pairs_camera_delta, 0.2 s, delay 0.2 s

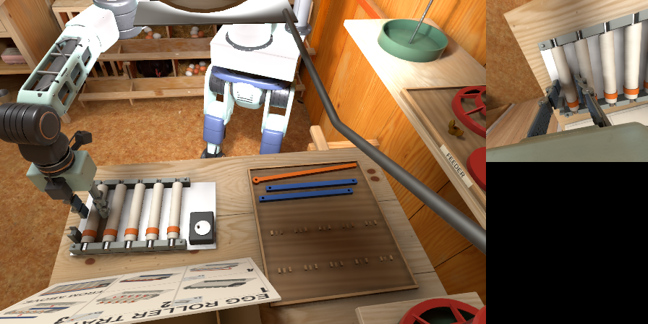R -356 113 685, -4 62 78, 100 -2 7, 36. Base. Camera 662, 4 -62 -78

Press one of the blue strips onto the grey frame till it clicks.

position x=+26 y=-32 z=-32 rotation rx=+0.0 ry=-2.4 rz=-3.0 grip=-16 | base forward=+0 left=+0 turn_left=+0.0
